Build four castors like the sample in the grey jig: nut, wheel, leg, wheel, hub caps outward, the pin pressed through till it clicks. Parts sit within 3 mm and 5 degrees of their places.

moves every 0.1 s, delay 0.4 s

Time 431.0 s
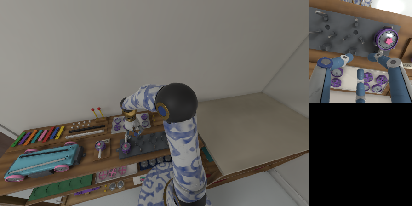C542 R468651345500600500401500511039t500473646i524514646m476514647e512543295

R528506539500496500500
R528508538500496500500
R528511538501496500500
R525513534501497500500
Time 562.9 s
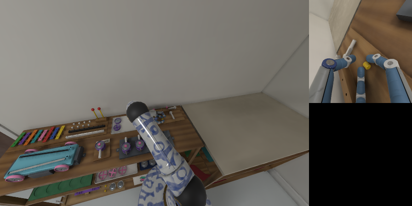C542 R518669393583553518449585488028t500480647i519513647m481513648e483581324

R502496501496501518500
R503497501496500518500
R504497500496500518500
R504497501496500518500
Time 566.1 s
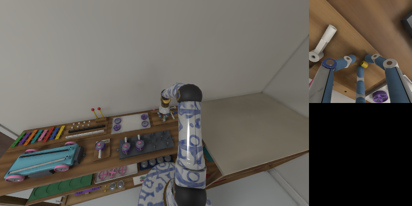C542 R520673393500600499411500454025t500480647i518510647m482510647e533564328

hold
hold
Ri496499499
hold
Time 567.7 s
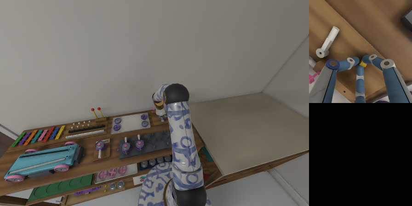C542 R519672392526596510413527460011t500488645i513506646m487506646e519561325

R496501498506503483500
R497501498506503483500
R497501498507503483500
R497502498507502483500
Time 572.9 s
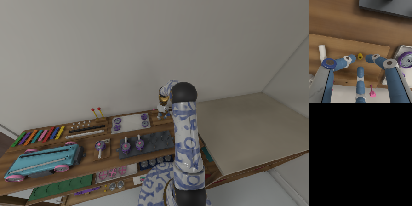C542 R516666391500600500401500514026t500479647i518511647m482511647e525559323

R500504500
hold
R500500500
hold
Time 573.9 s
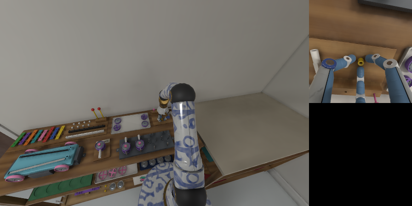C542 R516672391500600500401500516026t500479647i518511647m482511647e525562326

Rt500505500i495497500m505498500
Rt500502499i497498498m502499499
Rt500503498i495496496m505497497
hold
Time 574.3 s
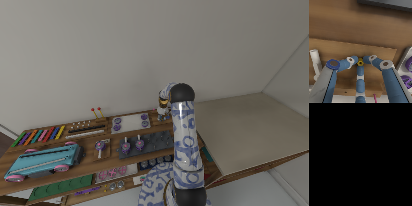C542 R516672391501600500401501517013t500486647i512507647m487507647e524562326

Ri496497497
Ri496498498m504498498
hold
hold
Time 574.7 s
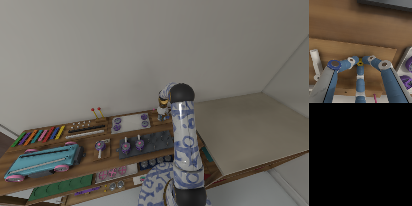C542 R516672391501600500401501517010t500487647i511506647m487507647e524562326

R500497500
R500493499
R499488496
R498483493
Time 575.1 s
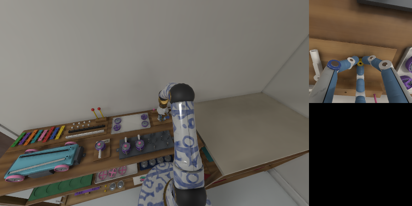C542 R516672391501600500401501517010t500487647i511506647m488507647e524562326

R495480487500501500500
R493480479500502500500
R490481470500502500500
R487482463499503500500
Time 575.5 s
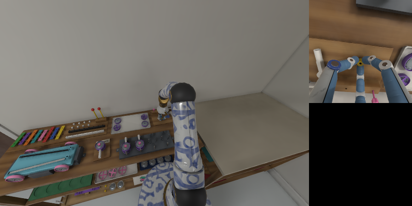C542 R516669390501600500401501517010t500487647i511506647m488507647e524560324

R486485459499503500500
R486489457499503500500
R486492457499503500500
R486494457499503499500
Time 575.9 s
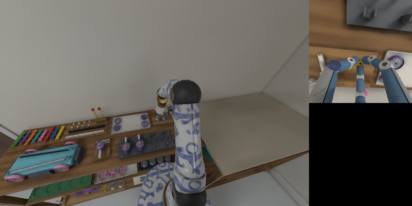C542 R512660379500600501402500520010t500487647i511506647m488507647e524552315

R486496456499503499500
R486499458499503500500
R487501462499503500500
R489502467499502500500
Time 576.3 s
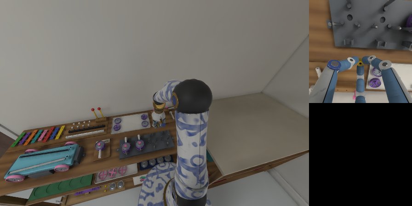C542 R506656360500600501403500525010t500487647i511506647m488507647e522544300

R492504476499501500500
R495505486499501500500
R498503494
hold
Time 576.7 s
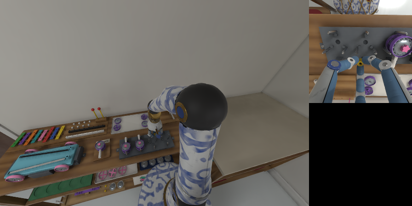C542 R500655342501600501404500529010t500487647i511506647m488507647e522539287

R500500500
Rt500504498i496499499m504497498
R500501500
R501510499
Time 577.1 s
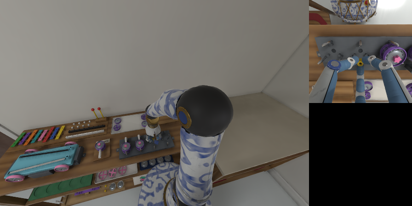C542 R498657337501600500405501530010t500487647i511506647m488507647e522538283

R501519498
R501522499
R501522499
R500517500
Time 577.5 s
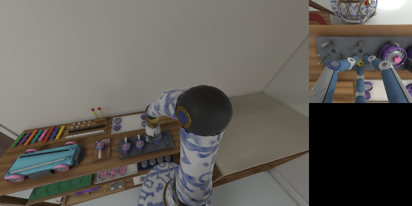C542 R498658337500600500405500530010t500487646i511507647m488507647e522538284

R500511500
R500507499
R500504500i496497498
R500502500
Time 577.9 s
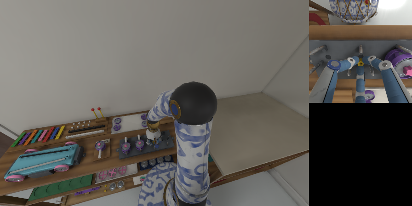C542 R498666336500600499405501530010t500488646i511507647m488507647e520540291

hold
hold
R500500500t500502499i497498498m503498498
R500501500t500501500i499499500m501499500
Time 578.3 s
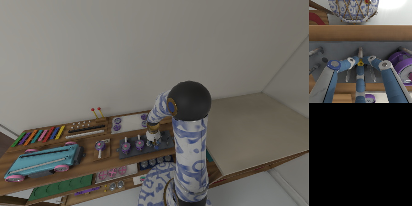C542 R498670336500600500405501530010t500488646i511507647m488507647e519541294

Rt500499500i501500500m499500500
Rt500499500i501501500m499501500
Rt500498500i502501500m498501500
R500498500t500498500i503502500m498502500
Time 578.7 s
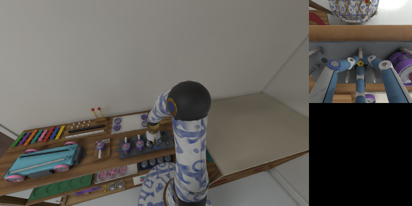C542 R498670336500600500405500530010t500487647i511507647m487507647e519542294

R500494500t500495500i507504500m495503500
R500489500t500490500i510506500m491506500
R500482502500501500500t500485500i513507500m488508500
R498477506t500483500i515508500m485509500
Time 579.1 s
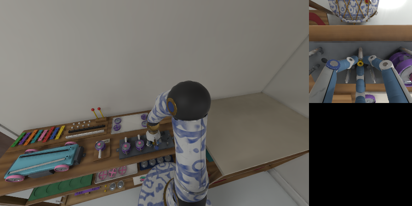C542 R498671336500600500405500530013t500485647i512507647m486507647e518542294

R494478517500503500500t500483500i515509500m484509500
R491482528500506500500t500484500i515508500m485508500
R488486537500508500500m491505500
R486490542500508500500
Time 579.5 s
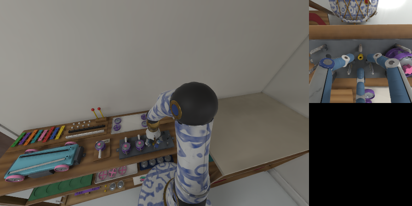C542 R498664337500600500405500531040t500472647i524514647m476514647e520540290

R485494544500508500500
R485497545500509501500
R486499545501509501500
R486500545501509500500e485519528
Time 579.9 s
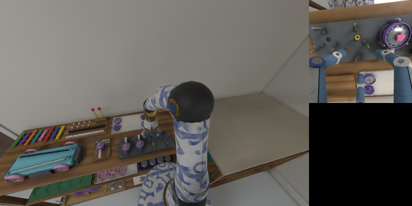C542 R493657350501600500408501540075t500454647i539522647m460523647e519541293

R485502544501509500500e484522529
R485504544501508500500e486525530
R487507545501508501500e487529530
R487511543501509501500e488532530
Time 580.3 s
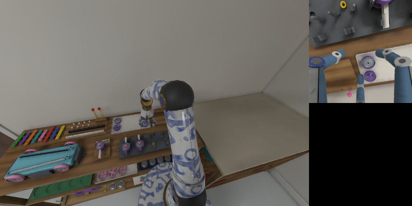C542 R487655370500600499414501552077t500453647i541523647m460523647e515548306

R488516536501507500500
R492519527501505500500
R496519514
R499515504501501501500
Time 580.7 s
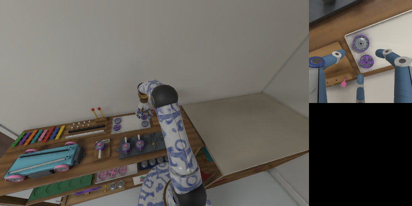C542 R481658390500600499422501562077t500453647i541523647m460523647e508560320

R500508500
R500503500
hold
hold
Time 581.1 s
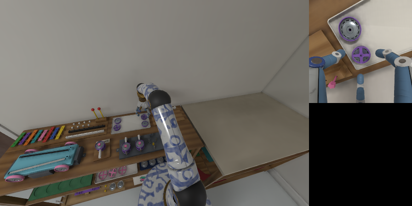C542 R477665399501600499426501567077t500453647i541523647m460523647e504572329

R500506500500505500500t500505500i495498500m504498500
R500513501500510500500
R499514501500510500500t500506500i495498500m505498500
R499511500500507500500t500506500i495497500m505497500
R500507499t500506500i495497500m505497500
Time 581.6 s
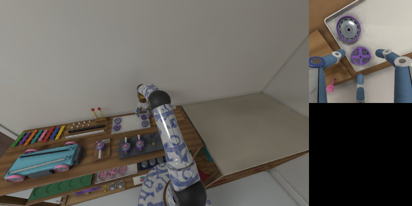C542 R477667400500600500426500567077t500453647i541523647m460523647e504572330

R501505500t500506500i495497500m505497500
Rt500506500i495497500m505497500
Rt500506500i495497500m505497500
Rt500506500i495497500m505497500
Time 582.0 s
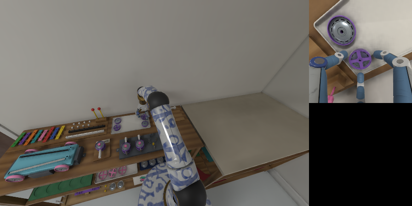C542 R477672400500600500436500577065t500460647i535521647m465521647e503575331

Rt500503499i497498499m503498499
Rt500506498i492495497m507496498
Rt500509497i488493496m511493496
Rt500509497i489493496
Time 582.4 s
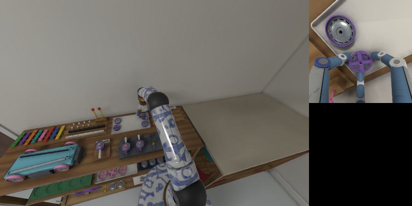C542 R477674400500600500436500577052t500467647i530518647m470518647e503575332

hold
R500497500m510494497
R500493499
R501487497500499500500
R502483493500497500500
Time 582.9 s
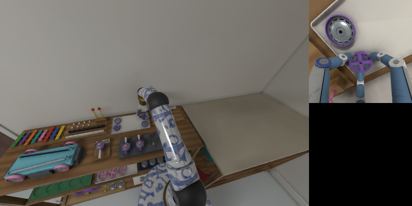C542 R477674400500600500436500577050t500468647i529517647m471517647e503575332

R504478486500493500500
R507475478500489500500
R510476467500485500500
R512478459500480500500
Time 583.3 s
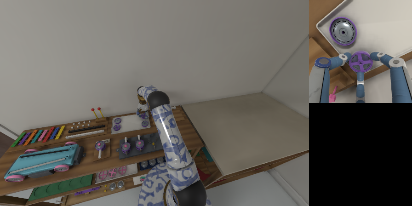C542 R478670399500600500435500576050t500468647i529517647m471517647e503574330

R514481453500478499500
R515486451500477499500
R515490451499476500500
R515492451499476500500
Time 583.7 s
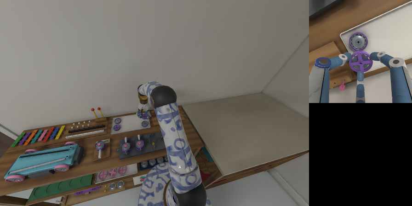C542 R481660387499600500422499562050t500468647i529517647m471517647e507562322

R515495451499476499500m511495496
R515498451499477499500
R514501456499479500500
R512502462499482500500
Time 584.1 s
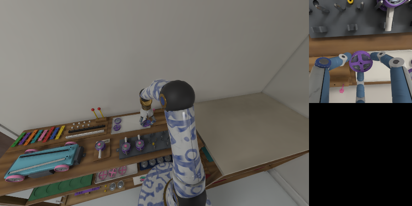C542 R488654366500600501405499531050t500468647i529517647m471517647e515548306

R509504473499487499500
R505505483499492500500
R502504492499496500500
hold
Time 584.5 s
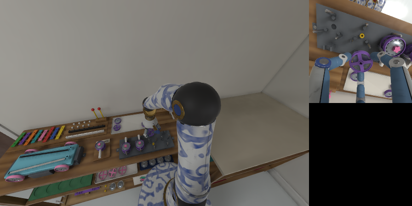C542 R494653345500600501400500498050t500468647i529517647m471517646e521540290

R500500500
hold
R501500499
R505503495
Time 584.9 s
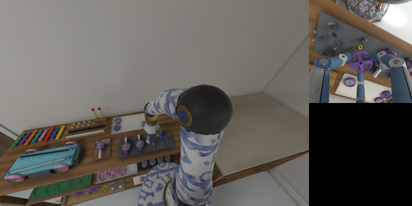C542 R496655339500600500401500487050t500468647i529517647m471517646e523538284

R509506491
R507508493
R502510498
R500514500m510494497
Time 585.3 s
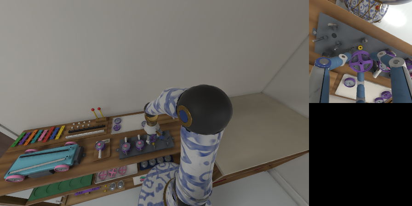C542 R496655339500600500401500487050t500468647i529517647m471517646e523538284

R500516500
R500516500
R500515500
R500511500
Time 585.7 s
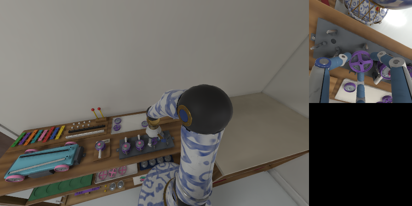C542 R498660336500600500401500487050t500468647i529517647m471517646e523538285

R500506500
R501502499
hold
R500500500
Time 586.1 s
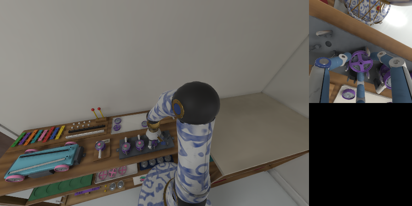C542 R498667336500600500401500487050t500468647i529517647m471517646e521540291

hold
Rt500506498i492495497m507496498
R500500500t500502499i497498499m502498499
R500501500t500499500i501500500m499500500
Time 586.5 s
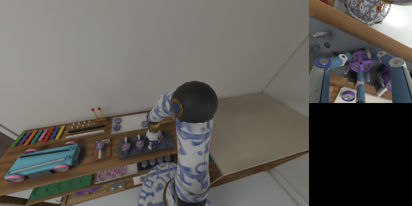C542 R498668336500600500401500487050t500468647i529517647m471517646e521541292

Rt500499500i501501500m499501500
Rt500498500i502501500m499501500
Rt500498500i502501500m498501500
R500498500t500495500i503502500m496502500
R500494500i502501500m497501500
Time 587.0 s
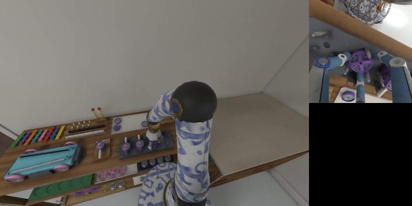C542 R498668336500600500401500487052t500467647i530517647m470517646e521541292

R500489501500501500500m499500500
R502482504500504500500
R505478509500510500500
R509480517500519500500
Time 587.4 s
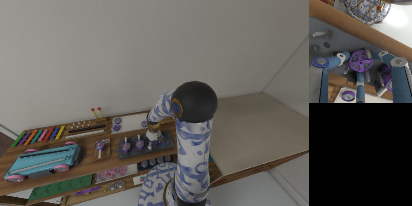C542 R498668336500600500401500487059t500463647i533519647m467519646e521541292

R513484525499527500500
R515487530499532500500
R516490532500535499500
R517492533500537499500
